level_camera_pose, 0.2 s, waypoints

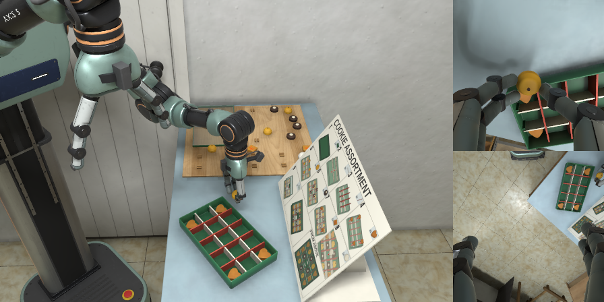R -160 361 483, 0 100 0, 70 0 72, 126, tips 0 -75 146, 12 74 147, -12 74 147. L 21 820 823, 0 100 0, 32 0 -95, 24, tips 0 22 145, 12 -21 147, -12 -18 146. Base. Camera 1741, 0 63 78, 100 0 0
R460590371500600500570500572126t500500500i500500500m500500500 L505705456500600500532500405024t500500500i500500500m500500500 B500500500

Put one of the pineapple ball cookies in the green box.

L501707445500600500535500406010t500497499i500505498
